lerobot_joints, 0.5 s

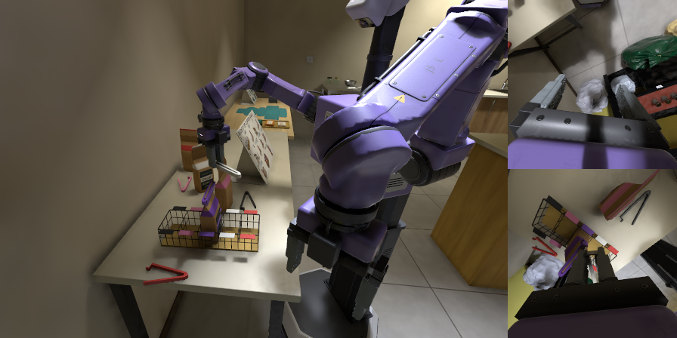R joints 120 31 67 92 -34 -98 -34, 517 -108 1087, 0 2 -100, -88 -48 -1, 21. L joints 170 11 -21 104 14 -74 32, 440 419 1137, 0 0 -100, -51 86 0, 94. Torso joints 785. Base. Camera 610 603 1440, -27 -84 -47, -96 29 2
{"right_j1.pos": 120.2, "right_j2.pos": 30.7, "right_j3.pos": 67.1, "right_j4.pos": 92.5, "right_j5.pos": -33.6, "right_j6.pos": -98.5, "right_j7.pos": -33.6, "right_grip.pos": 22, "left_j1.pos": 169.5, "left_j2.pos": 10.9, "left_j3.pos": -21.2, "left_j4.pos": 103.8, "left_j5.pos": 13.8, "left_j6.pos": -73.7, "left_j7.pos": 31.7, "left_grip.pos": 100, "t1.pos": 785.0, "forward.pos": 0.0, "left.pos": 0.0, "turn_left.pos": 0.0}

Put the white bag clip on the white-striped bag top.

{"right_j1.pos": 131.6, "right_j2.pos": 42.4, "right_j3.pos": 50.8, "right_j4.pos": 85.9, "right_j5.pos": -28.1, "right_j6.pos": -99.3, "right_j7.pos": 2.6, "right_grip.pos": 20, "left_j1.pos": 169.5, "left_j2.pos": 10.9, "left_j3.pos": -21.2, "left_j4.pos": 103.8, "left_j5.pos": 13.7, "left_j6.pos": -73.5, "left_j7.pos": 31.7, "left_grip.pos": 100, "t1.pos": 785.7, "forward.pos": 0.0, "left.pos": 0.0, "turn_left.pos": 0.0}
